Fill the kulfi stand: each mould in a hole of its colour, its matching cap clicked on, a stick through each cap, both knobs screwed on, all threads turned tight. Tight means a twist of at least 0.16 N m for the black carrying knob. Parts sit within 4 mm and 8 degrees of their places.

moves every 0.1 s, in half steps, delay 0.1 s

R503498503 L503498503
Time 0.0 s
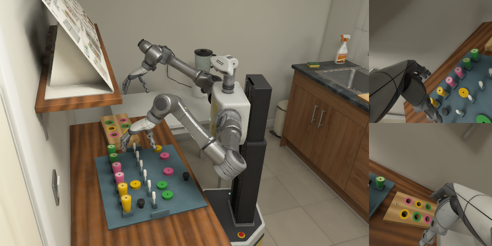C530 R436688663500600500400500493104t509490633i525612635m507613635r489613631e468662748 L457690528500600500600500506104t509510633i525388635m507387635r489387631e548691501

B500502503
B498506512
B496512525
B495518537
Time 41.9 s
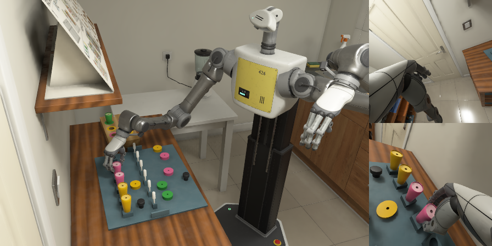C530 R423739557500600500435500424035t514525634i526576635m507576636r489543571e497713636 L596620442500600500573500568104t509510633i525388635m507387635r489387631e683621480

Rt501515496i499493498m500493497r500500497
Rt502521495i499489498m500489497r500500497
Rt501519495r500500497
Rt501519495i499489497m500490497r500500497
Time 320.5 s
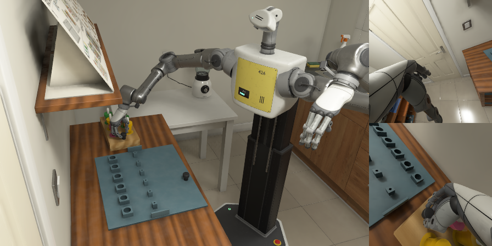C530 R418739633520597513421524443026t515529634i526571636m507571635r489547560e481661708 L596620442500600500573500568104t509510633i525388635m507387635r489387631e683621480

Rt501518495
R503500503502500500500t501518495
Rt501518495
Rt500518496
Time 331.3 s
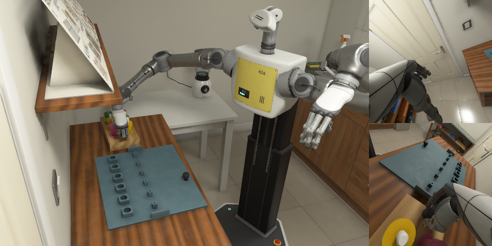C530 R419739633496597525518525405026t515529634i525571635m506571635r489544566e473654700 L596620442500600500573500568104t509510633i525388635m507387635r489387631e683621480

R497500503498600502500t502525492r500501497
R497500503498600502500t502525492r500501497
R499498506500598502500t502525492r500501497
R499500506500596500500t502525492
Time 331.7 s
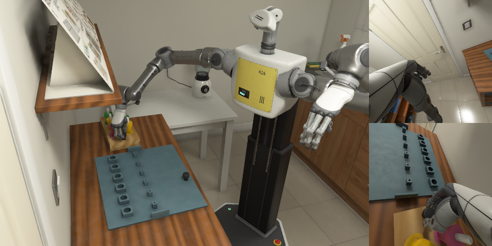C530 R419739633512597522457524413026t515529634i525571635m506571635r489545563e476652705 L596620442500600500573500568104t509510633i525388635m507387635r489387631e683621480

R501500504500580500500t502524492r500501498
R501498504502558502500t501521494i499489497m500490496
R501498504502532502500t500509498i499495499m500495499r500501500
R503498503t500499500i499500500m499500500r500499501
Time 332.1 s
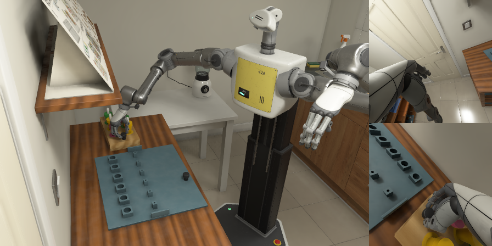C530 R419739633520597513419524446026t515529634i526571635m507572635r489546560e479656708 L595620442500600500573500568104t509510633i525388635m507387635r489387631e683621480

R504500501502490500500i499501500m499500500
R503500503502476500500t500499500m500500499
R503500503500452500500i500501500m501500500
R504500501500428498500t500498500i500502500m501502500
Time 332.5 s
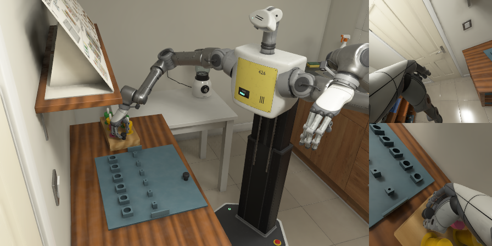C530 R419739633518597516425524438030t515527634i525573636m506573635r489545561e479655708 L596620442500600500573500568104t509510633i525388635m507387635r489387631e683621480

R506498499500418500500t500497500i500503500m500504500
R506498499500418500500t500502500i500499500m500501500r500499508
R506496499500432500500t501505500i500499500r500499510
R504496499500454500500m501500500
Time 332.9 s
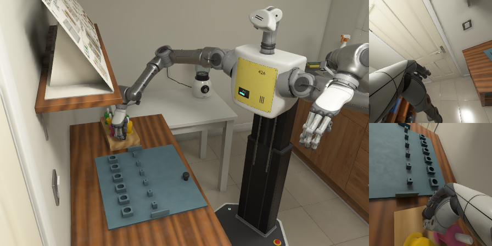C530 R419740633505597524477524406031t515528634i526575636m507576635r489544568e475650704 L596620442500600500573500568104t509510633i525388635m507387635r489387631e683621480

R502496500500476500500t500502500
R502498500t500507498i500495499m500496499
R500498500500510498500t501517495i499490497m499491497r500500497
R500498500500526498500t502525491i498486496m499487495
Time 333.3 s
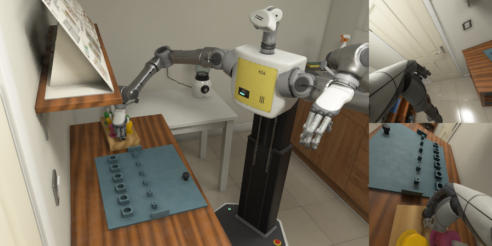C530 R419739633503597524487524404029t515529634i526574635m507575635r489544571e474650703 L596620442500600500573500568104t509510633i525388635m507387635r489387631e683621480

R500498502500550500500t502525492m499489496r500500497
R500498502500572500500t502525492i498488497r500500497
R500498502500582500500t502525492r500500497
R499498504500584502500t502525492r500500497
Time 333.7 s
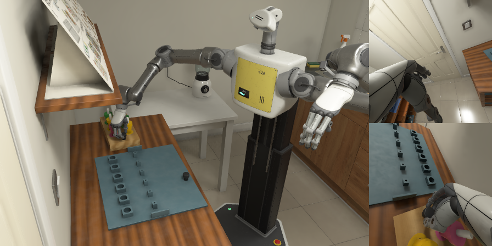C530 R419739633514597521449525417026t515530634i526572635m506573634r489544567e476650705 L596620442500600500573500568104t509510633i525388635m507387635r489387631e683621480

R500498502500568502500t502525492r500501497
R499498504502548502500t502525491r500501497
R500500502502528500500t502525491r500501497
Rt502525491r500501497
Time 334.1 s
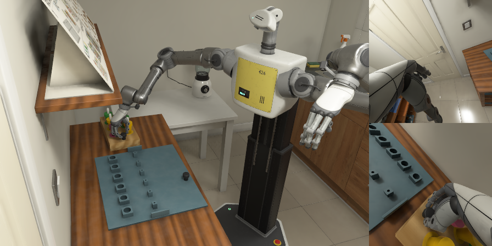C530 R419739633520597513419524447025t515530634i526571635m506573634r489545563e479654708 L596620442500600500573500568104t509510633i525388635m507387635r489387631e683621480

Rt502525491
Rt502525491r500501499
Rt501521493i498492498m500492498
Rt500509498i499497499m500497499
R499500504500500500500t500499500i500501500m499500500r500499500
R502500502500490500500m500501500
R502500502500478500500i500501500
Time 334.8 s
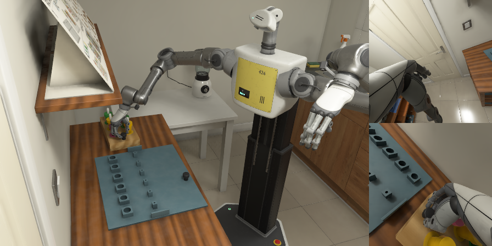C530 R419739633520597513418524448027t515529634i527571635m506573634r489546561e479655708 L596620442500600500573500568104t509510633i525388635m507387635r489387631e683621480

R502498502502460500500t500500499i500501500m500501500
R504498501502444500500t500503500i499500500m500501501r500498508
R504498499500446500500t501513497i498493499m500496499r500499509
R504498501498462500500t502523494i498488497m500491497r500500505
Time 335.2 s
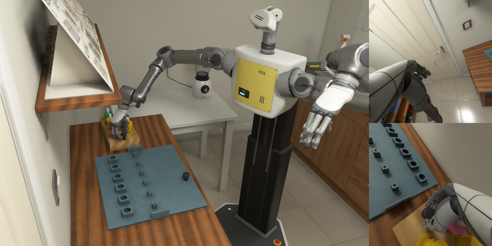C530 R419739633516597519436524427030t515528634i527574635m506575635r489544562e477651707 L596620442500600500573500568104t509510633i525388635m507387635r489387631e683621480

R502498500498480500500t503528491i498485496m500488496r500501498
Rt502527491
Rt502527491i498485496r500500497
Rt502527491r500501497
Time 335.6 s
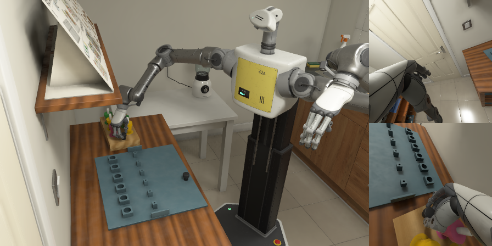C530 R419739633512597520450524417026t515531634i526572635m506573634r489544565e476650706 L596620442500600500573500568104t509510633i525388635m507387635r489387631e683621480

R502498500500506498500t502527490
R500498500500514498500t502527490r500501497
R500498502500526500500t502527490
R500498502502536500500t502527490r500501498
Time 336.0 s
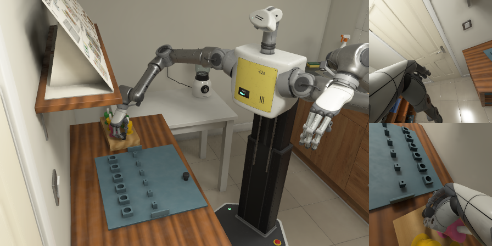C530 R419739633514597520446524420026t515530634i526572635m506573634r489545562e476650706 L596620442500600500573500568104t509510633i525388635m507387635r489387631e683621480

R500498502502542500500t502527490
R500498502500544500500t502527491
R499498504500536500500t502527490m499489496
R502498502500528500500t502528490
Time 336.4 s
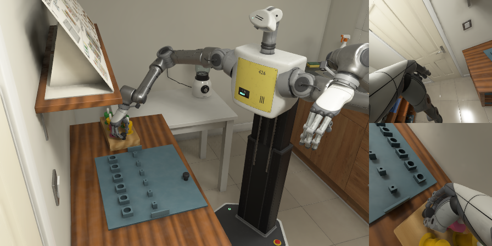C530 R419739633519597515425524438025t515530634i527571635m507573634r489546560e478652707 L596620442500600500573500568104t509510633i525388635m507387635r489387631e683621480

R502498502502516500500t502528490
Rt502527490i497488496
Rt502527490
R499500504502502500500t502527490
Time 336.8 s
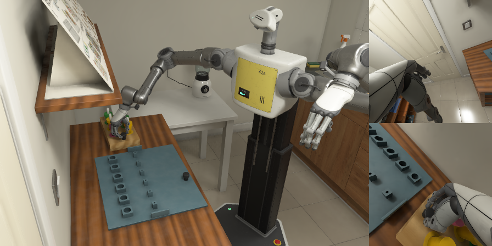C530 R419739633521597512418524448025t515530634i527570635m506573634r489546560e479654708 L596620442500600500573500568104t509510633i525388635m507387635r489387631e683621480

Rt502527490
Rt501524492i497490497m500491497
R499498504t500510498i499496499m500496499
Rt500499500i500501500m499500500
Rm500501500
R501498504i500501500m500501500
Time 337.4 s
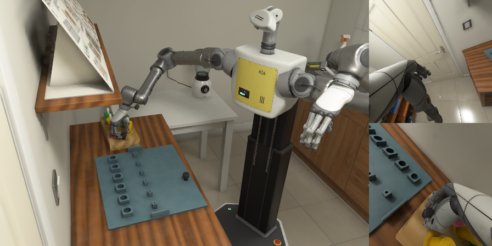C530 R419739633521597513418524448028t515528634i527571635m506573635r489546560e479654707 L596620442500600500573500568104t509510633i525388635m507387635r489387631e683621480

Rt500500499i500501500m500501500
Rt500499500i500502500m500502500
Rt499495500i499505500m500505500r500499502
Ri498505500r500499505
R502488500i498504500m500503501r500497507
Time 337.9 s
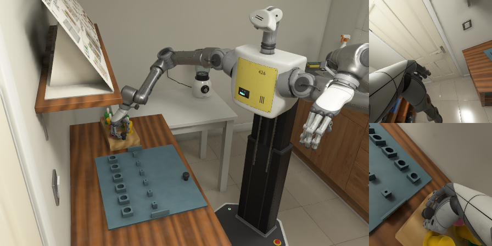C530 R419739633521597513418525449035t514525634i527576635m506578635r489546561e479654708 L596620442500600500573500568104t509510633i525388635m507387635r489387631e683621480

R502476500r500498507
R511464494500498500500t499496500i500504500m500504500r500499505
R524458483498492500500m500502500r500500504
R544460467498484502500
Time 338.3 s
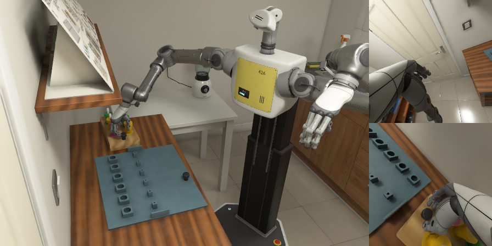C530 R420734632520597513418524448043t514521634i526580635m506581635r489544570e478651708 L595620442500600500573500568104t509510633i525388635m507387635r489387631e683621480

R564468449498476502500t500499500
R577478437498472502500
R582484434498470502500
R584490433498468502500
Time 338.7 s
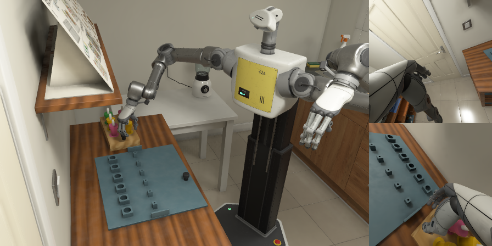C530 R434728620516598515429522433046t514520634i526582635m506582635r489543571e478648709 L596620442500600500573500568104t509510633i525388635m507387635r489387631e683621480

R584494433498468500500
R584498433498468500500
R584500433498468500500
R584502433498468500500
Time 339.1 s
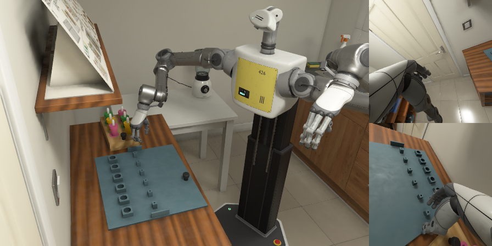C530 R452727605511598518447521418046t513520634i526582635m506582635r489543571e476655704 L596620442500600500573500568104t509510633i525388635m507387635r489387631e683621480

R582502434498468500500
R582506434500468500500
R582508434500468500500
R584508433500470498500
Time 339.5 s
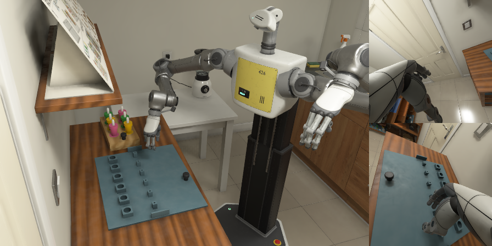C530 R471729589505598520471520407046t513520634i526582635m506582635r489543571e473669691 L596620442500600500573500568104t509510633i525388635m507387635r489387631e683621480

R584510434500470498500
R582514436502468500500
R582516436502468500500
R582520436502470498500
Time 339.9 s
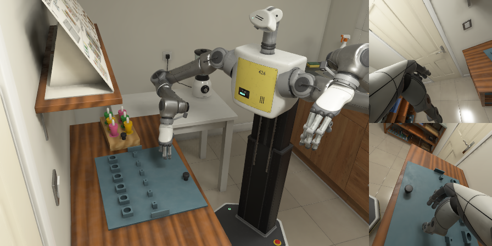C530 R487731576501598522490522403046t513520634i526582635m506582635r489543571e471677678 L596620442500600500573500568104t509510633i525388635m507387635r489387631e683621480

R580524436502470498500
R572530442502472498500
R562534452500476498500
R541532470500486498500
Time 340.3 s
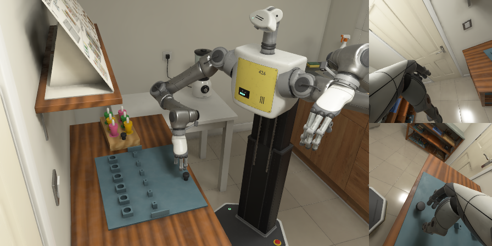C530 R503738562497597524512525404046t513520634i526582635m506582635r489543571e472687659 L596620442500600500573500568104t509510633i525388635m507387635r489387631e683621480

R521526488500494500500
R507516497
R502506502498498500500
hold
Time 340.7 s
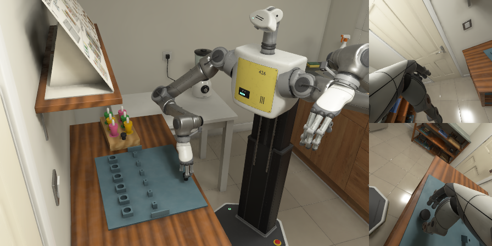C530 R507743559496597524516525405046t513520634i526582635m506582635r489543571e474692653 L596620442500600500573500568104t509510633i525388635m507387635r489387631e683621480

hold
hold
hold
hold
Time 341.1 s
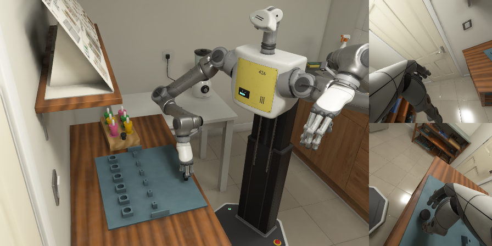C530 R507743559496597524517524405046t513520634i526582635m506582635r489543571e474692653 L596620442500600500573500568104t509510633i525388635m507387635r489387631e683621480

R499498504
hold
R499498504
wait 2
R500506502
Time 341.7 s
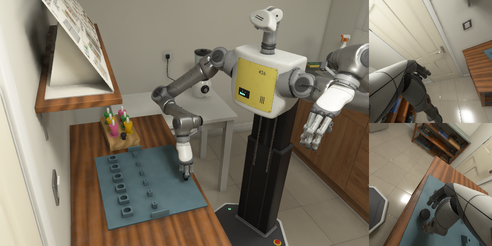C530 R507742559496597524517524404046t513520634i526582635m506582635r489543571e474691653 L596620442500600500573500568104t509510633i525388635m507387635r489387631e683621480

R500514502
R500524502
R498530502t500502500i500498500m500498500
R498526502t501505500i500495500m500495500
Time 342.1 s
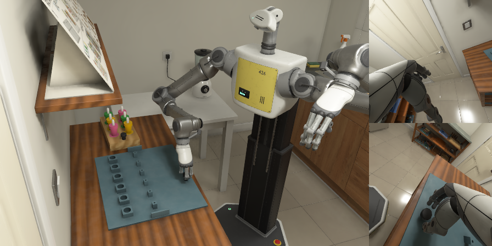C530 R506747559496597524517525405046t514520634i526582635m506582635r489543571e475693654 L596620442500600500573500568104t509510633i525388635m507387635r489387631e683621480

R500518502t501508500i500492500m500492500
Rt502510500i500490500m500490500
R501502504t500501500i500499500m500499500
Rt500505499i499498499m500498499r500500499
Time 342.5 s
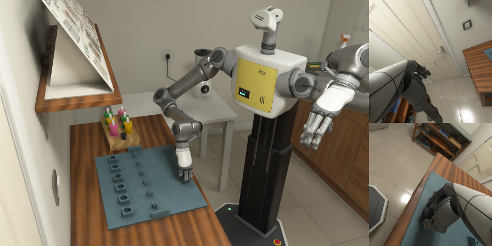C530 R506750559496597524517524405029t515527634i526573636m506573636r489543571e476694654 L596620442500600500573500568104t509510633i525388635m507387635r489387631e683621480

Rt501512497i499495499m500495498r500500497
Rt502519495i499490498m500491497
Rt501517495r500500497
Rt501517495i499489497m500490497r500500497
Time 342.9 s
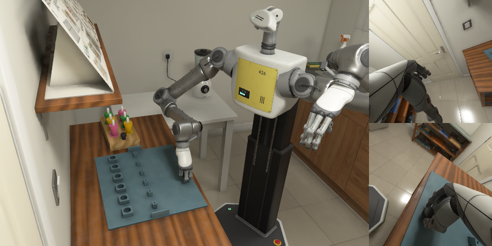C530 R506750559496597524517524404026t515530633i526573635m507572635r489544568e476694654 L596620442500600500573500568104t509510633i525388635m507387635r489387631e683621480

R500498502t501517495r500500497
R499486504t501517496r500500497
R496472507500504500500t501517496r500501497
R482454525498512502500t501517495r500501497
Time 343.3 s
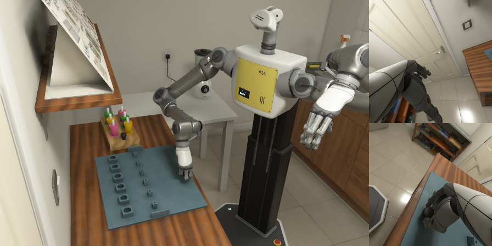C530 R506748559496597524517524404026t515530634i526573635m507572635r489544565e476694654 L596620442500600500573500568104t509510633i525388635m507387635r489387631e683621480

R466442544495520503500t501517495r500501497
R452444561493528503500t501517495
R446450570493534503500t501517495r500501498
R443456575495536503500t501517495
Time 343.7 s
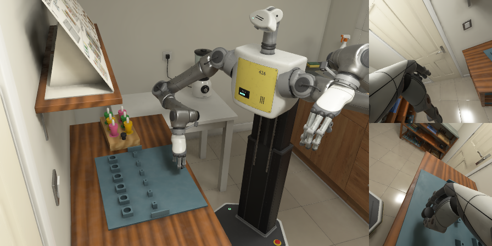C530 R498737569498598521500521402026t515530634i526573635m507572635r489545561e474689665 L596620442500600500573500568104t509510633i525388635m507387635r489387631e683621480

R441462573495536505500t501517495r500502499
R441466573495536503500t501517495
R443468573495536503500t501517495
R443470573495536503500t501517495
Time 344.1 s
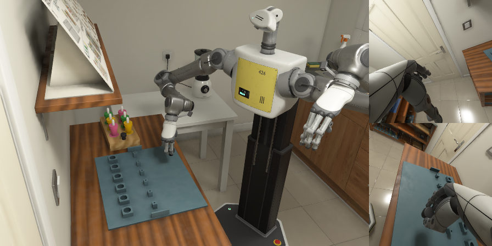C530 R486729584501599516473516405026t515530634i526573635m507572635r489547560e475680685 L596620442500600500573500568104t509510633i525388635m507387635r489387631e683621480

R443472573495536503500t501517495
R441474573495534503500t501517495e517438571
R441474573496534501500t501517495
R443476572496536501500t501517495
